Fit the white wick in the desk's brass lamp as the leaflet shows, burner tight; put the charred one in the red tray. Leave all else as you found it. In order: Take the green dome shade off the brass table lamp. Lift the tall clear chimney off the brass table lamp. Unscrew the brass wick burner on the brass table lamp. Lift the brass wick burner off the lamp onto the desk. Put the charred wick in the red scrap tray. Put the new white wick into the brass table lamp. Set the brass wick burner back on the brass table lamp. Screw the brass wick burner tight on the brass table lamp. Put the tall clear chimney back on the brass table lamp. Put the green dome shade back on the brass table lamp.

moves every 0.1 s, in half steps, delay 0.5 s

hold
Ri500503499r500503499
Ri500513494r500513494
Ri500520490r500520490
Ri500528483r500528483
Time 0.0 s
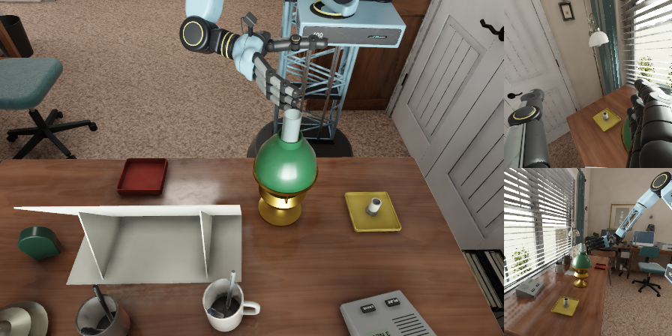C549 R531596412590507457457529415152t500408676i530590678m500590678r470590678e495497503

Ri500521485r500521485
Ri500511491r500511491
Ri500505496r500505496
hold
Ri500507494r500507494
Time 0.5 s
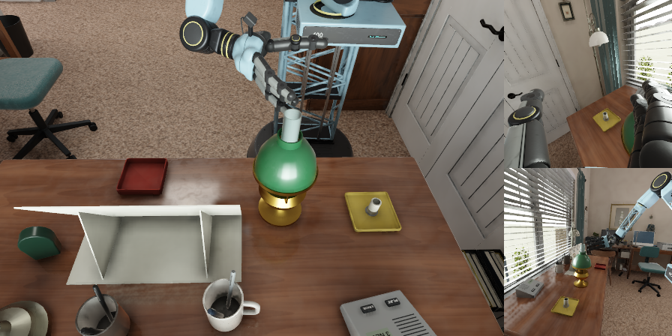C549 R531596412590507457457529415152t500407676i530611668m500590678r470611668e495497503

R499488498507498503500t500504500m500497500
R499470494516494507500t500507500m500493500
R498448489532490513500t500510500m500490500
R499432487550488520500t500510499m500490499
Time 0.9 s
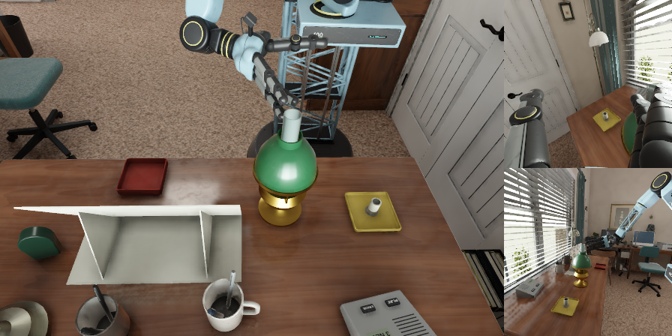C549 R531596412590507457457529415152t500407676i530620661m500590678r470620661e495497503

R498422482560492529500t500510499m500490499
R500420481562496535500t500508500m500490500
R497422480562500539500t500506500m500490500
R496424479561508545500t500506500m500489500
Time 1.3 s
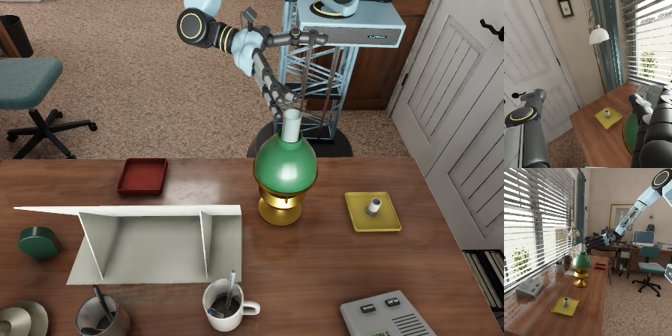C549 R531591411591515461459537417145t500414676i530625657m500583679r470625657e501492503

R498426473558514551500t500507500m500489500
R497434464549524557500t500508500m500489500
R494444452541530559500t500508499m500489500
R494464440528538560500t500508500m500489500
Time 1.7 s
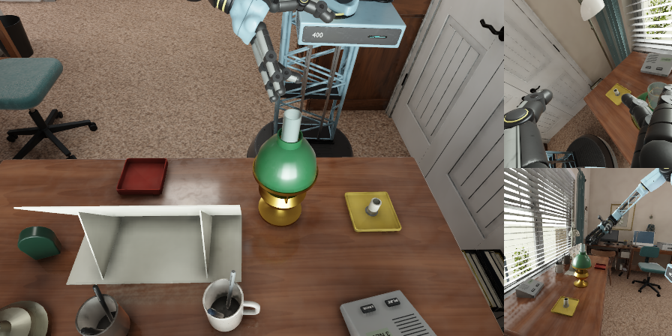C549 R530577408585548478450559436122t500425676i530625657m500570678r470625657e523479503

R494486430517544562500t500508500m500495500
R499506426505550561500t500509500m500495500
R497522424492552555500t500510500m500495500
R499534426480550548500t500510500
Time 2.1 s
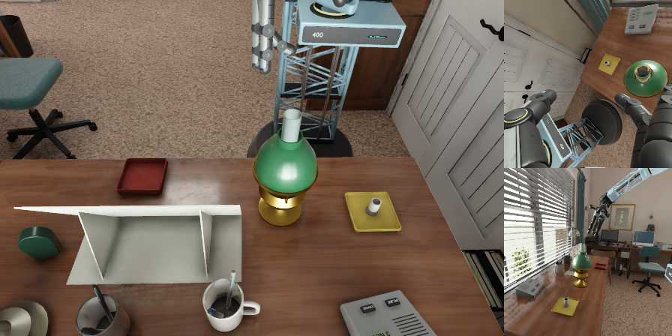C549 R529564402558581491422553468100t500433676i530625657m500556678r470625657e540472504

R499544434474544537500t500509500
R498550444473536529500t500503500i500499501m500491499r500499501
R498546463477524519500i500499500m500499500r500499500
R498538478483514511500t500502500
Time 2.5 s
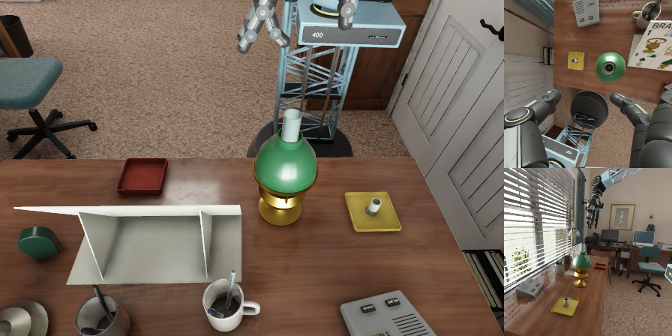C549 R527564387518597484402519501083t500442676i530625657m500549678r470625657e552470503

R501522490490506506500t500503500i500501498r500501498
Ri500503497m500502500r500503497
Ri500503497r500503497
R498502501
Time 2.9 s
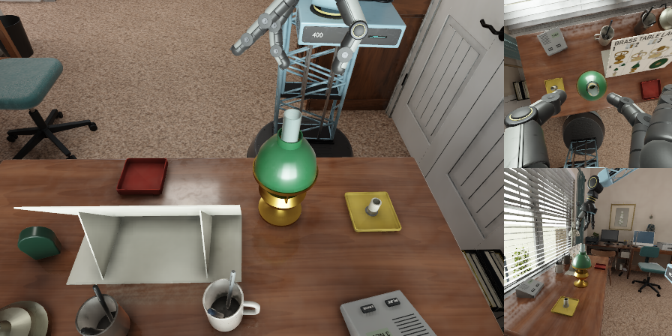C549 R526573376493594468403501524070t500449676i530624658m500542678r470624658e558469503

Ri500503497r500503497
Ri500506495r500503497
R498502501r500503497
R496516505500502500500i500505496r500503497
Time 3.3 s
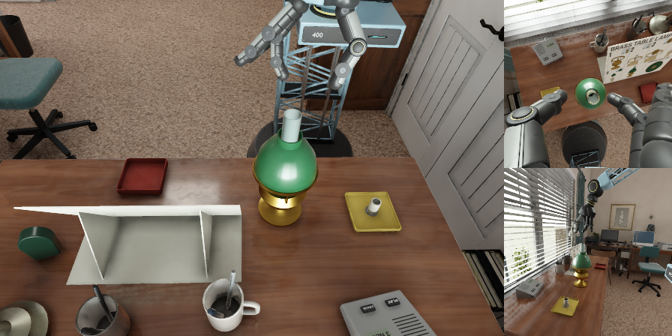C549 R526576375489593464404500527071t500451676i530619662m500545678r470619662e559469503

R492532510i500503497r500505496
R489554516500502500500
R485570521500504500500r500505496
R487582520r500505496e481508481
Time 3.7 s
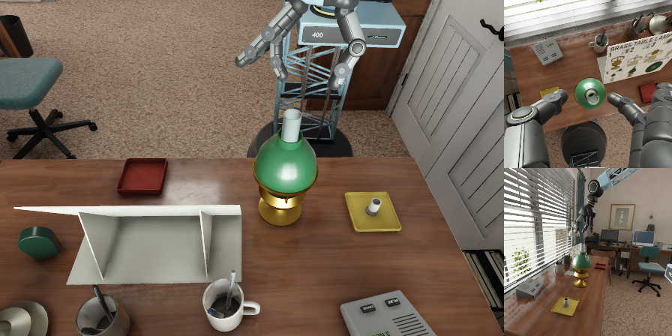C549 R525576374489593464404500527071t500451676i530622660m500546678r470617664e559469503

R491582512r500504496
R495580508
R499576503r500504496
R503574501
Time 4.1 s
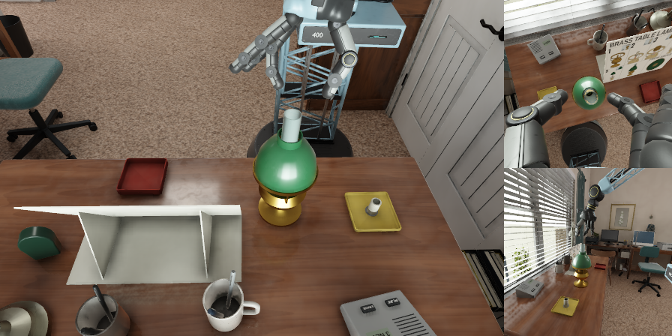C549 R523586377489593464404500529071t500451676i530624657m500546678r470621661e558470501

R500568500
R500556500
R500540500
R500522500
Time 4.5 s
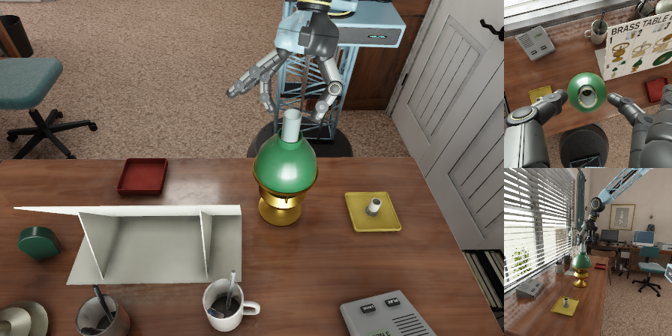C549 R522602379489593464404500529071t500451676i530625657m500546678r470621660e555472495

R500508500
hold
hold
R499500503t500503500m500497500r500503497
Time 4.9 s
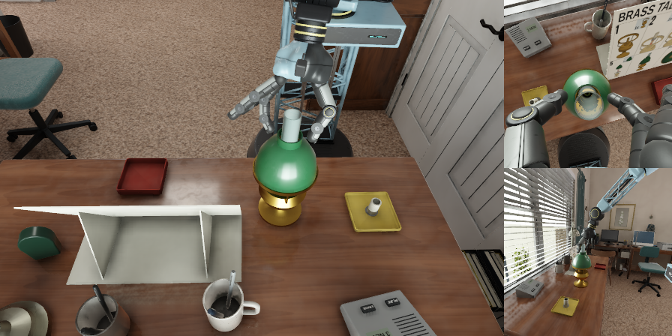C549 R522614379489593464404500529071t500451676i530625657m500546678r470621660e553475489

R500500504t500507500m500493500
R500500504t500510500m500490500
Rt500502500m500499500
Rt500507499i500497502m500490499r500503498
Rt500516496i500493506m500477494r500499500
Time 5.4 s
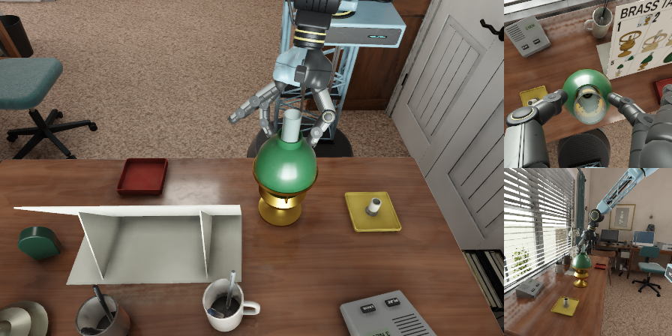C549 R522615379488593464404500530070t500452676i530625657m500545678r470621660e553475488

Rt500524494i500493506m500465489r500496504
Rt500524493i500492506m500466488r500492506
Rt500524493i500492506r500492506
R500496500t500522494i500492506m500469490r500492506
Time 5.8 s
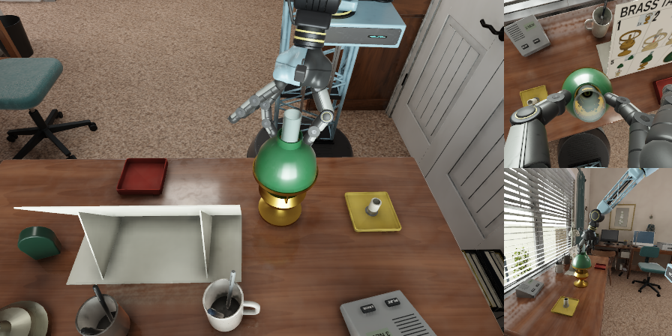C549 R522615380488593464404500530057t500458676i530624658m500538678r470621660e553475488

R500482500t500521495i500492505m500470491r500492505
R501464502t500520495i500492505m500472491r500492505
R499444503t500519496i500492505m500472492r500492505
R499430503t500518496i500492505m500473492r500492505
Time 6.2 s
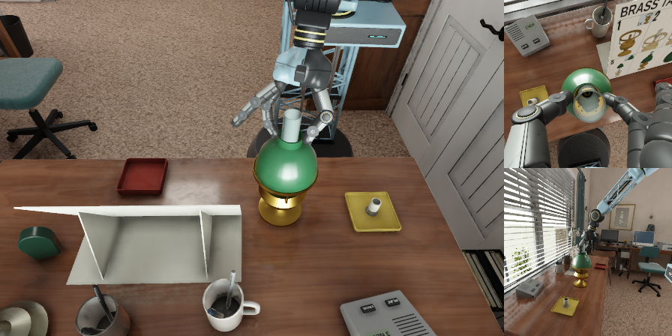C549 R522615380488593464404500530049t500462675i530614665m500534677r470614665e553475488

R500414500t500517496i500492504m500474492r500493503
R502400499i500495502m500475493r500496502
R502390499t500516496i500497501m500476493r500497501
R498386501i500497501r500496501
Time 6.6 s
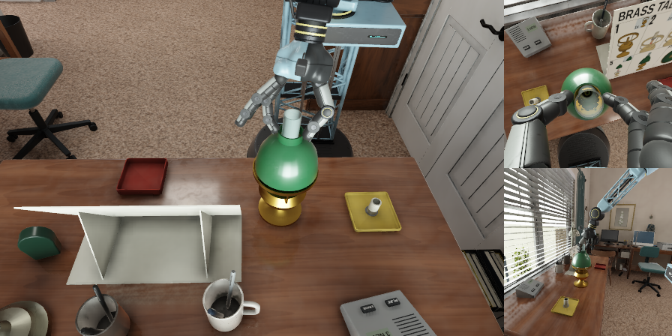C549 R522609380488593464404499530049t500462675i530605671m500535678r470605672e554474492

R493384504500502500500t500515496r500497501
R484386508500504500500m500477493r500498501
R461400517500504500500
R434420527502506499500
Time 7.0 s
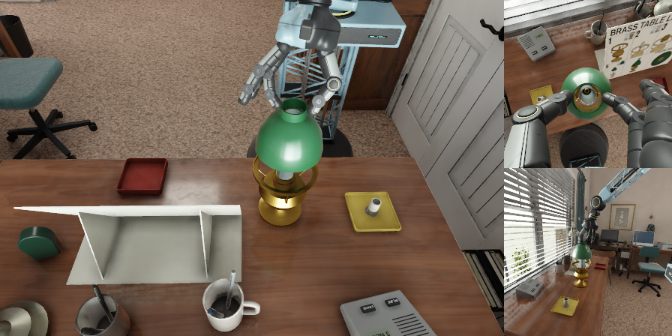C549 R522590380488592464404499530049t500462676i530597675m500535678r470598675e558470501

R410450537502506499500
R402484542500508500500
R403524541500508500500e473504502
R411552539500510500500
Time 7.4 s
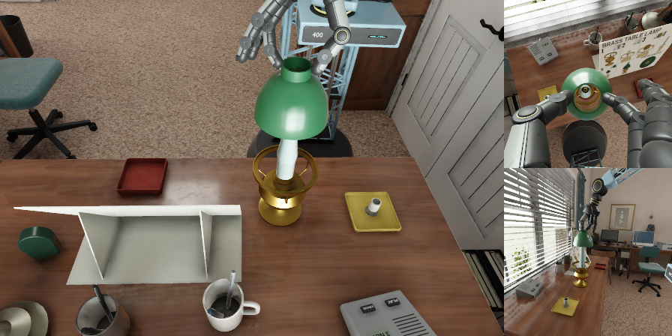C549 R519568381487592464405499531050t500462676i530595676m500535678r470595676e561467510

R421574532500510500500
R435586528500510500500
R448596526500510500500
R453602522501510502500
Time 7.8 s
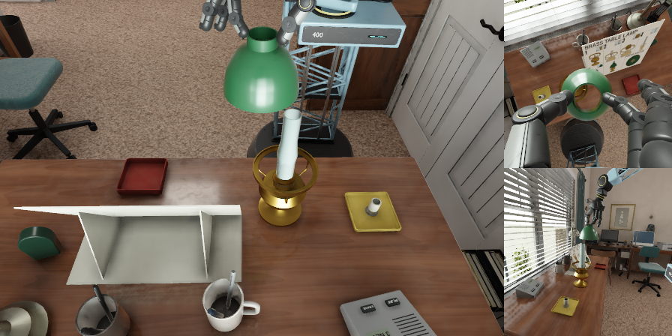C549 R500564389486593465407500536050t500462676i530595676m500535678r470594676e558466512

R459604518499510503500
R466606517498510501500
R470608516500510500500
R473610514500510500500
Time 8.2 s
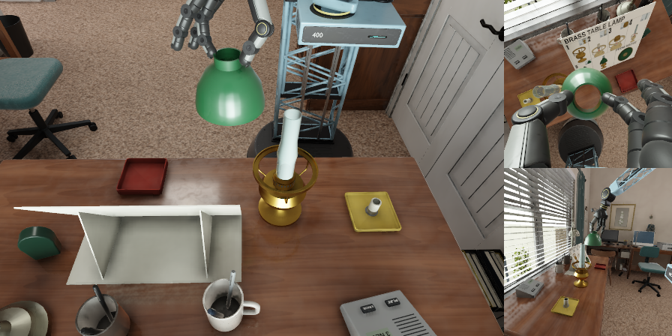C549 R486581395485593466409501542050t500462676i530595676m500535678r470594676e551469508

R480612510498510501500e459530450
R483612511498510501500e458534448
R485612509501508502500e459538445
R488612507501508502500e461544442
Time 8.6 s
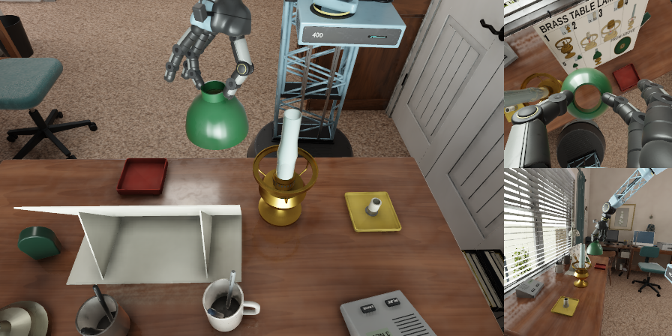C549 R478602398482593467413500548050t500462676i530595676m500535678r470594676e544473499

R492610505498508501500e463548441
R493604504498506501500e464548442
R497590502498504501500
R500576500
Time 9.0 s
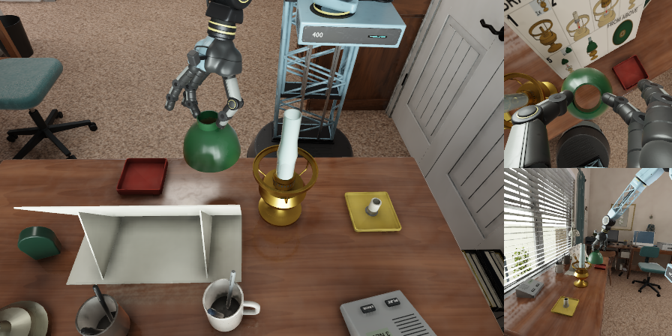C549 R474625400480593468416500554050t500462676i530595676m500535678r470594676e536480489

R501558502500502500500
R501546502
R500530500
R501520502
